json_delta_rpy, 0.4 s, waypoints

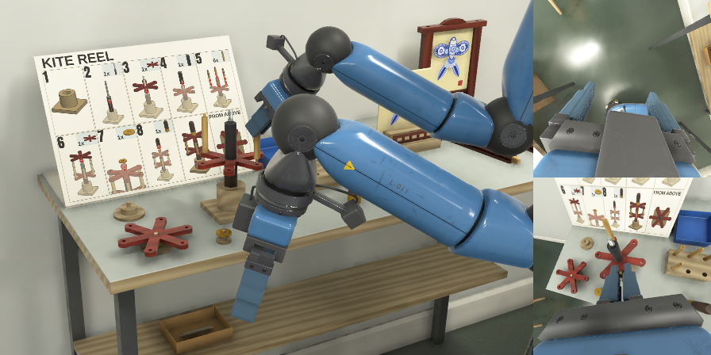R 577 -334 185, 52 -41 -74, -62 -78 -1, 10. L 561 171 154, 26 -4 -97, -14 -99 0, 94. Base. Camera 525 1033 675, 2 -92 -40, -100 -3 1

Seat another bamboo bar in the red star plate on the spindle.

{"right": {"position": {"x": -1.8, "y": 1.3, "z": -2.3}, "grip": 0.00}, "left": {"position": {"x": -0.2, "y": -0.1, "z": 0.2}}, "base": {"forward": -0.1, "left": 0.1, "turn_left": 0.0}}
